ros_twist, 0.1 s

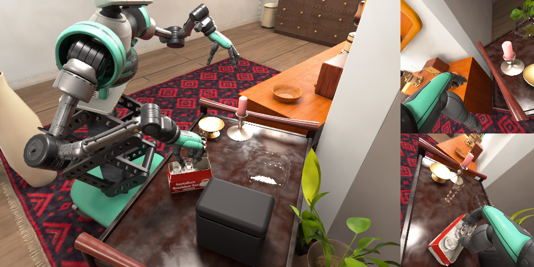R 389 -364 775, 1 -2 -100, 84 54 0, 22, tips 16 28 124, 24 65 125, 6 64 125, -10 43 56, -22 42 51. L 497 138 886, -1 0 -100, -98 18 1, 96, tips 15 12 123, 21 -106 124, 4 -106 125, -13 -107 122, -28 -104 102. Camera 452 -965 1333, -4 80 -60, 100 4 0

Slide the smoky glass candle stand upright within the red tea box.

right_twist: {linear: {x: 0.000, y: 0.000, z: 0.000}, angular: {x: 0.00, y: 0.00, z: 0.00}}
right_gripper: {position: 0.007}
right_thumb: {thumb_x: 0.000, thumb_y: 0.000, thumb_z: 0.000}
right_index: {index_x: 0.000, index_y: 0.000, index_z: 0.000}
right_middle: {middle_x: 0.000, middle_y: 0.000, middle_z: 0.000}
right_ring: {ring_x: 0.000, ring_y: 0.000, ring_z: 0.000}
right_little: {little_x: 0.000, little_y: 0.000, little_z: 0.000}
left_twist: {linear: {x: 0.000, y: 0.000, z: 0.000}, angular: {x: 0.00, y: 0.00, z: 0.00}}
left_gripper: {position: 0.096}
left_thumb: {thumb_x: 0.000, thumb_y: 0.000, thumb_z: 0.000}
left_index: {index_x: 0.000, index_y: 0.000, index_z: 0.000}
left_middle: {middle_x: 0.000, middle_y: 0.000, middle_z: 0.000}
left_ring: {ring_x: 0.000, ring_y: 0.000, ring_z: 0.000}
left_little: {little_x: 0.000, little_y: 0.000, little_z: 0.000}
